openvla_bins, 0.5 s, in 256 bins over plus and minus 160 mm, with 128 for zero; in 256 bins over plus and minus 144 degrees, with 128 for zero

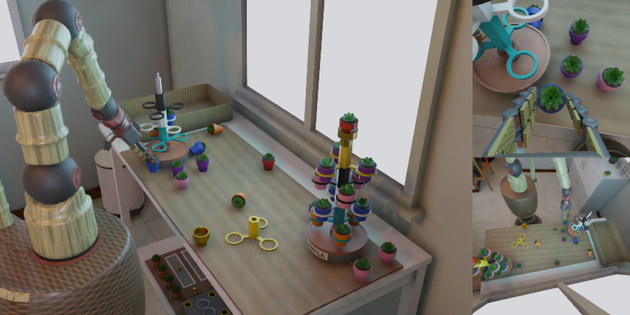R -310 2 1795, 41 58 70, 63 37 -68, 46. Base. Camera 992, -2 -87 -50

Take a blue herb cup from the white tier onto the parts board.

134 134 129 128 128 128 84 128 128 128
